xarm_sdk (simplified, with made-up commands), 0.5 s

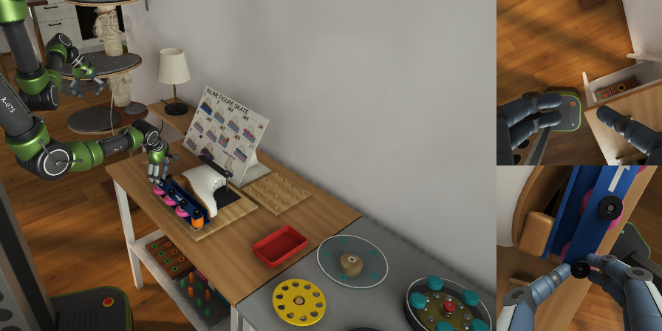R 444 115 105, -4 -4 -100, -60 -80 5, 18, tips 0 -18 145, 12 17 146, -12 17 147. L 204 601 249, 0 0 -100, 100 -7 0, 38, tips 0 28 129, 12 -27 131, -12 -27 130. Base. Camera 406 -1079 960, 25 79 -56, 96 -28 3
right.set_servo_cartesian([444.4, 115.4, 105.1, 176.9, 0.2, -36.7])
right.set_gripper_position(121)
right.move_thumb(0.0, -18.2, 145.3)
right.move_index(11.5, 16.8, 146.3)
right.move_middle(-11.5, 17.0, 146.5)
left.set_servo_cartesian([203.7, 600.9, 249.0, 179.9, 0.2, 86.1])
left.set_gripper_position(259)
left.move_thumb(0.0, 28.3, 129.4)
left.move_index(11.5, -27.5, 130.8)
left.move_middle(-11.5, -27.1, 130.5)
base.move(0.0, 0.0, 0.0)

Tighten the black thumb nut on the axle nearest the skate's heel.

right.set_servo_cartesian([442.0, 115.9, 106.4, 176.9, 0.1, 19.0])
right.set_gripper_position(180)
right.move_thumb(0.0, -23.4, 145.6)
right.move_index(11.5, 21.1, 146.5)
right.move_middle(-11.5, 21.2, 146.7)
left.set_servo_cartesian([203.6, 600.9, 248.9, 179.9, 0.1, 86.1])
left.move_thumb(0.0, 27.6, 129.1)
left.move_index(11.5, -27.0, 130.7)
left.move_middle(-11.5, -27.2, 130.4)
base.move(0.1, 0.1, 0.0)
